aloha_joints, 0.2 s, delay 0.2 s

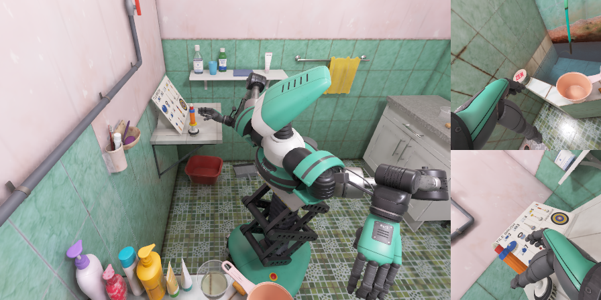R joints 61 134 -128 109 100 82 91, 149 -671 960, 99 -2 11, -4 -98 20, 89, tips 15 -5 125, 21 99 126, 4 99 125, -12 99 121, -28 99 105. L joints 90 141 -38 129 107 -86 33, 242 484 1130, 0 1 -100, -81 -58 0, 96, tips 15 12 123, 21 -106 124, 4 -106 125, -13 -107 122, -28 -104 102. Torso joints 184. Base. Camera 637 588 1660, -37 -72 -59, -89 46 1
[1.564, 2.458, -0.655, 2.246, 1.867, -1.494, 0.572, 1.00, 0.015, 0.012, 0.123, 0.021, -0.106, 0.124, 0.004, -0.106, 0.125, -0.013, -0.107, 0.122, -0.028, -0.104, 0.102, 1.061, 2.346, -2.232, 1.895, 1.745, 1.439, 1.593, 0.93, 0.015, -0.005, 0.125, 0.021, 0.099, 0.126, 0.004, 0.099, 0.125, -0.012, 0.099, 0.121, -0.028, 0.099, 0.105, 0.184, 0.000, 0.000, 0.000]

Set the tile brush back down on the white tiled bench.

done
